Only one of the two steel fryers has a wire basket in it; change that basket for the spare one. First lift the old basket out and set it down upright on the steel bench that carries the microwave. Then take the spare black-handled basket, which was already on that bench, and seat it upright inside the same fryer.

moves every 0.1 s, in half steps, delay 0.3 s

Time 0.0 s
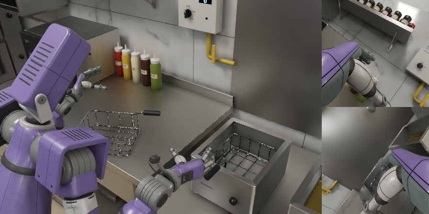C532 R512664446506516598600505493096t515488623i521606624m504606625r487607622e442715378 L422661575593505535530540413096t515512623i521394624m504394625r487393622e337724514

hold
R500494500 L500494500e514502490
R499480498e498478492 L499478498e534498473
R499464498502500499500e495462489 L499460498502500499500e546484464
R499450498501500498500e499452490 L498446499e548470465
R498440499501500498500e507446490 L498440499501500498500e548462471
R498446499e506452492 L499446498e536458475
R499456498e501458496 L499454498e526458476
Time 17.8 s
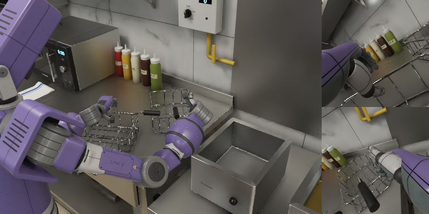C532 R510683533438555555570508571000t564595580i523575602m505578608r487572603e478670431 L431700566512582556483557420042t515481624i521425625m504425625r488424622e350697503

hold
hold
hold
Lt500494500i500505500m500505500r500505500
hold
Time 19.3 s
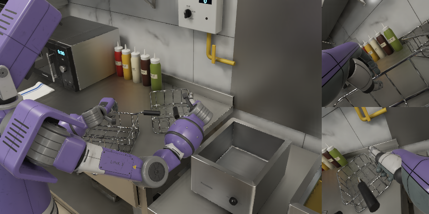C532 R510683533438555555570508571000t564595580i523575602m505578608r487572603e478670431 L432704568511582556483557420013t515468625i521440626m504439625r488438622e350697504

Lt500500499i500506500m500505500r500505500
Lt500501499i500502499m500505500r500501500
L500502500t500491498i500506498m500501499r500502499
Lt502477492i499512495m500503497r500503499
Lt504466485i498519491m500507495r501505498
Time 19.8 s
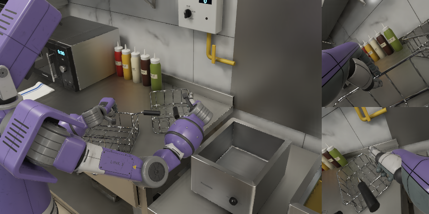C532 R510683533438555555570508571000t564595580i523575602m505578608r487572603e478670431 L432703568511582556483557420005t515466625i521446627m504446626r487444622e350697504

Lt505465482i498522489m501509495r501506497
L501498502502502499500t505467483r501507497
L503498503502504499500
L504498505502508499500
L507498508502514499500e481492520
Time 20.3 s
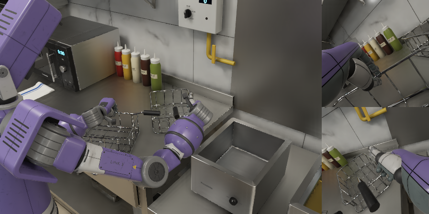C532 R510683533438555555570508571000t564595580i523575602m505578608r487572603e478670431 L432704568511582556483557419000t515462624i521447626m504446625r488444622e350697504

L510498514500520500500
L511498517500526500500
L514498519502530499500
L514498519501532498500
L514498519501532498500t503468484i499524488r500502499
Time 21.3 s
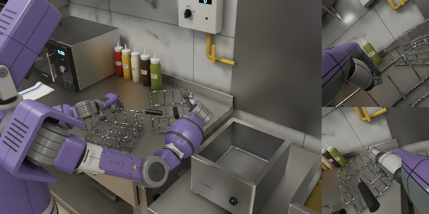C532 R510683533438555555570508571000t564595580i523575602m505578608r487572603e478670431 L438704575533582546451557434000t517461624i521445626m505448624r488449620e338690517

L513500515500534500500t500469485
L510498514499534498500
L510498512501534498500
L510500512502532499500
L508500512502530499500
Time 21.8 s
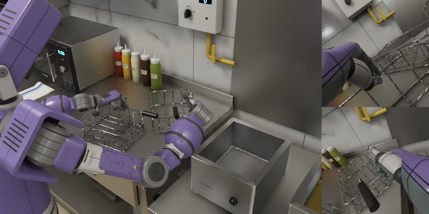C532 R510683533438555555570508571000t564595580i523575602m505578608r487572603e478670431 L443704579547583532432556453000t518461624i520443627m505448623r488450620e332677531

L505498511501524498500
L502498508501518498500t499470485i498529486m500504498r500501500
L501500504501514498500
L501500504
hold
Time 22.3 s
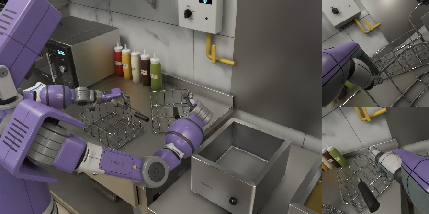C532 R510683533438555555570508571000t564595580i523575602m505578608r487572603e478670431 L445703581553582521424557469000t518460624i520443627m505448623r488450620e332664540

hold
Lt497470485r500501500
hold
Lt498484494i498515494m500502499
Lt501500500i500501500m500501500r500499500
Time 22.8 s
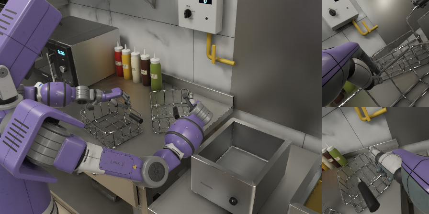C532 R510683533438555555570508571000t564595580i523575602m505578608r487572603e478670431 L445704581554582519423557473000t518460624i522443627m505448624r488451620e332660543

Lt500501500i500499500m500499500r500498500
L500500500500502500500t500501500i501499500m500498500r500497500
Lt499501499i500499499m500497499r500497500
Lt500502500i500498500m500497500r500497500
Lt498508500i500488500m500491501r500488501
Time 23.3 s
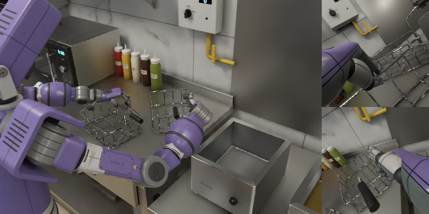C532 R510683533438555555570508571000t564595580i523575602m505578608r487572603e478670431 L445704581554582519422557473004t519463624i522441627m505447624r488450620e333659544

Lt497514500i499486498m500486501r500483502
Lt497513500m499486501r500486501
Li500496499m499491501r500489501
hold
Lm500498500
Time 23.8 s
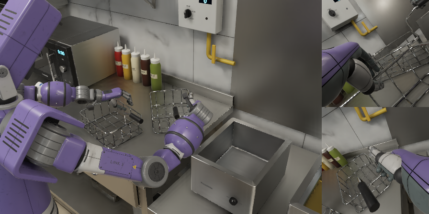C532 R510683533438555555570508571000t564595580i523575602m505578608r487572603e478670431 L445703581554582519422557474027t516474624i521430626m505435625r488435621e333659544

L498498499
L496494499
L493488498
L491482496
L486472496
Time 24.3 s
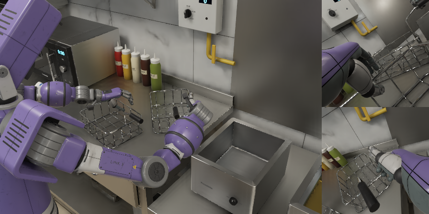C532 R510683533438555555570508571000t564595580i523575602m505578608r487572603e478670431 L445703581554582519422557473037t515479624i521427626m504428625r488427622e332659544

L486458496
L486448496
L488442495
L489448497
L493466496
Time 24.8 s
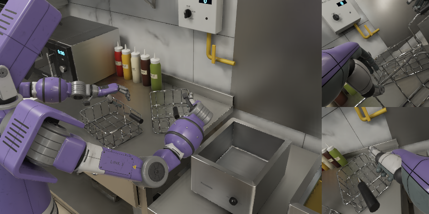C532 R510683533438555555570508571000t564595580i523575602m505578608r487572603e478670431 L442695580554582519422557473037t515479624i521427626m504428625r488427622e328655544

L497482497
hold
L500498500
hold
hold
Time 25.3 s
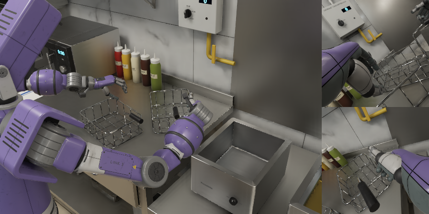C532 R510683533438555555570508571000t564595580i523575602m505578608r487572603e478670431 L440685579554582519422557473037t515479624i521427626m504428625r488427622e324649546

R496492499500498500500 L495500506
R489480499498496501500 L487500512
R481464499498492499500 L475500520
R472454498498488499500 L464500527
R457444496496482499500 L452500537
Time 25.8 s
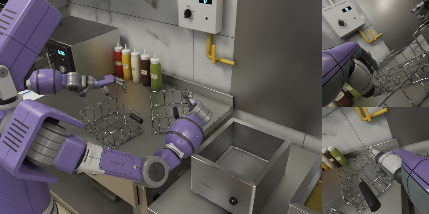C532 R509682533437555555569508572000t564595580i523575602m505578608r487572603e478670431 L439685580554582519422557473037t515479624i521427626m504428625r488427622e324648546

R446446495494478500500 L444500544
R436456496492474500500 L437500550
R429474494490470501500 L434500553
R426496495492468500500 L432500553
R423518493491468498500 L430502554
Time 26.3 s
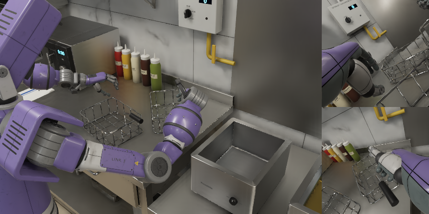C532 R498669531431558542558510581000t564595580i523575602m505578608r487572603e481666431 L427685589554582519423557474037t515479624i521427626m504428625r488427622e318638547

R426538495491468498500 L436504550
R430550496492470500500 L441502547
R438554495492474500500 L449502540e491500496
R453550495494480500500 L458500533e491508496
R470536496496488501500 L471500521
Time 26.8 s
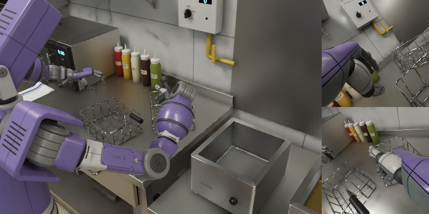C532 R476674529422561513530518594000t564595580i523575602m505578608r487572603e479667435 L407685604554582519423558474037t515479624i521427626m504428625r488427622e315625547

R481522499498492501500 L483498513
R492510500 L493500506
hold
hold
R496506499
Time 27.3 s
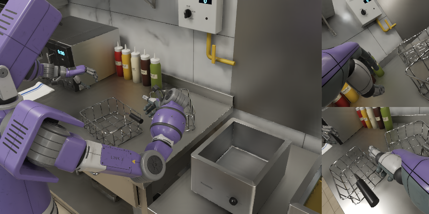C532 R467683527421562502519522596000t564595580i523575602m505578608r487572603e476670436 L400685610554582519422557474037t515479624i521427626m504428625r488427622e314626547

R489512499
R481520499
R473528500
R466534498
R466534498
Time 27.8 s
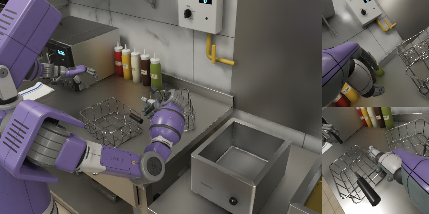C532 R465685527421562502519522596000t564595580i523575602m505578608r487572603e475672435 L400685610554582519422557473037t515479624i521427626m504428625r488427622e314626547

R467528495500498500500
R467522495
R469514493
R472506491
R476504490
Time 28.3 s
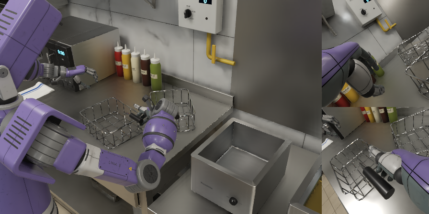C532 R456693526421562501519522596000t564595580i523575602m505578608r487572603e471678432 L400685610554582519422557473037t515479624i521427626m504428625r488427622e314626547

R479504492
R484504494
R491502498
hold
hold
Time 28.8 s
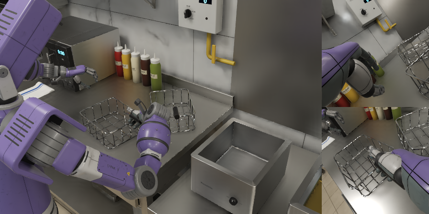C532 R450694524421562501519521596000t564595580i523575602m505578608r487572603e469680429 L400685610554582519422557473037t515479624i521427626m504428625r488427622e314626547

hold
Ri500488492m500487491r500488491
hold
Ri499489491m500488490r501489491
Ri499492490m500491489r501491490
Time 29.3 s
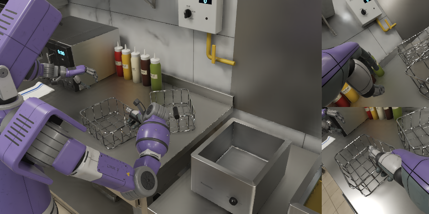C532 R450694524421562501518522596000t564595580i523572600m505575606r487569601e469680429 L400685610554582519422557473037t515479624i521427626m504428625r488427622e314626547

Ri500493490m500492489r500493489
Ri501494490m500493489r500494489
Ri500494490m501493488r500494489
Ri500494489m500493488r500494488
Ri500496493m500493488r500494488
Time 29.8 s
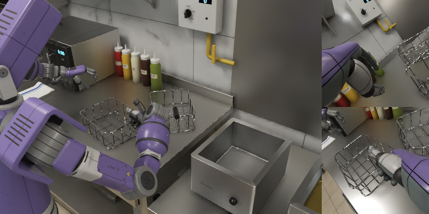C532 R450694524421562501518522596000t564595580i522556584m505557588r488553583e469680429 L400685610554582519422557473037t515479624i521427626m504428625r488427622e314626547

Ri499500500m500500499r500500499
Ri500500499m500500499r500501500
Rm500500499r500500499
Rm500500498r500500499
Rm500500498r500500499
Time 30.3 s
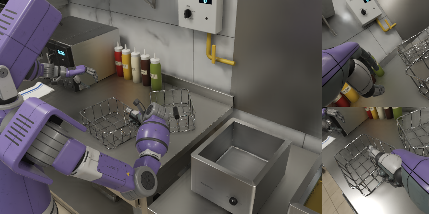C532 R450695524421562501518522596000t565595580i522551577m505551576r488548572e469680429 L400685610554582519422557473037t515479624i521427626m504428625r488427622e314626547

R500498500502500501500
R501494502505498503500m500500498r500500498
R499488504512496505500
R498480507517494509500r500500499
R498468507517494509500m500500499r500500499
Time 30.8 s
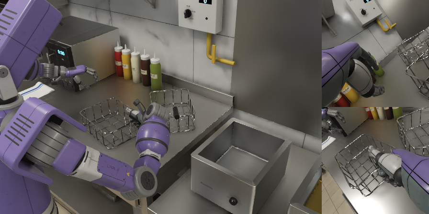C532 R449694524421561501517521596000t565595580i522551577m505551573r488548570e469681429 L400685610554582519422557473037t515479624i521427626m504428625r488427622e314626547

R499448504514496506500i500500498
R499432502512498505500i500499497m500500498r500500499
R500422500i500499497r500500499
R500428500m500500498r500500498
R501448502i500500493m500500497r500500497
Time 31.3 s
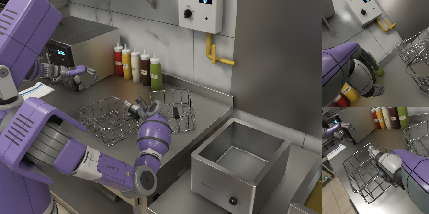C532 R449684526418556504512510599000t565595580i522550580m505551571r488548568e470680431 L400685610554582519422557473037t515479624i521427626m504428625r488427622e314626547

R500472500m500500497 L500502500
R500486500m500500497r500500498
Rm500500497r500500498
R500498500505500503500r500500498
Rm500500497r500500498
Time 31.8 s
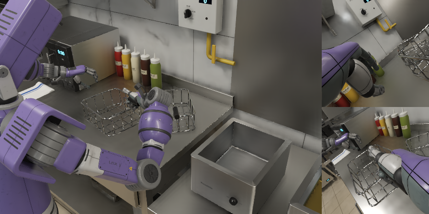C532 R449672526417556505512510599000t565595580i522549579m505550568r488548564e472676433 L400685610554582519422557473037t515479624i521427626m504428625r488427622e314626547

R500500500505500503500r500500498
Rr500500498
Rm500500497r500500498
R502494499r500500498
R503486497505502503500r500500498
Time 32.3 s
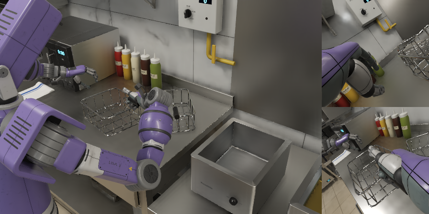C532 R449672526417556505512509599000t565595580i522549579m505550567r488548561e472676433 L400685610554582519422557473037t515479624i521427626m504428625r488427622e314626547

R510472491505504503500m501500497r499500498
R516458485504508501500r499500498
R527444478504512501500r500501498
R535434471505518503500r500501498
R544426464505522503500r500501498
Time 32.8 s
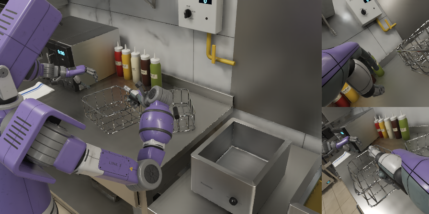C532 R450668525417555507515509599000t565595580i522549579m505550567r488547560e473676433 L400685610554582519422557473037t515479624i521427626m504428625r488427622e314626547

R550424458504524501500r500501497
R555426455506526500500
R555434453506526500500r500501497
R557446452505528503500
R557460452505528503500r500501497
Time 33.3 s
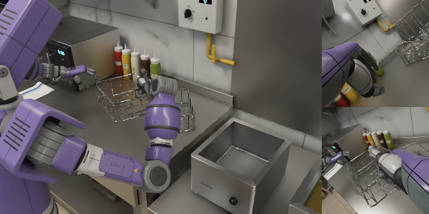C532 R463648515421556526536507593000t565595580i522549579m505550567r488546557e482668423 L400685610554582519422557473037t515479624i521427626m504428625r488427622e314626547

R559474451506528500500
R559484451506530500500r500501497
R560492449506530500500
R561496447504530499500r500501497
R561498447504532499500
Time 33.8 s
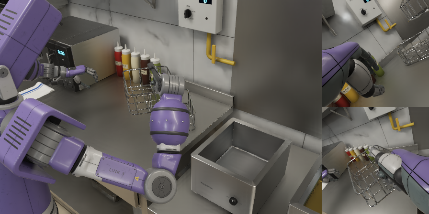C532 R480638502431554548560506579000t565595580i522549579m505550567r488545555e485664408 L400685610554582519422557473037t515479624i521427626m504428625r488427622e314626547

R560500449506532498500
R562502448506532498500r499501498
R562504448506530498500r499501498
R561512451506530498500r500501498
R559522451504530499500r500501498
